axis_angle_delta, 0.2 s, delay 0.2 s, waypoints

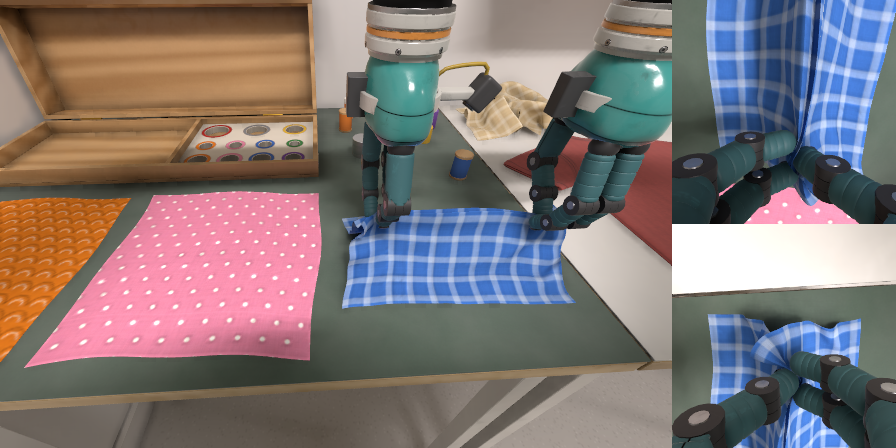R 420 -237 70, 0 -1 -100, -100 0 0, 0, tips 0 0 145, 12 12 147, -12 13 146. L 434 -67 68, 1 1 -100, -100 -1 -1, 0, tips 0 14 144, 12 -1 144, -12 2 145. Base. Head -3 42. Camera 191 -4 264, 74 -4 -67, -5 -100 0

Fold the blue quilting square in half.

right position: 0.1 0.0 1.6; rotation: -0.68 -0.41 -0.61 0.1; gripper: 0.1; thumb: 0.0 0.9 -0.5; index: 0.0 -0.9 -0.4; middle: 0.0 -0.8 -0.2
left position: 0.1 0.0 1.5; rotation: -0.92 -0.06 0.40 0.4; gripper: 0.0; thumb: 0.0 -0.6 -0.2; index: 0.0 0.0 0.0; middle: 0.0 0.6 -0.3
base: -0.1 0.0 0.0
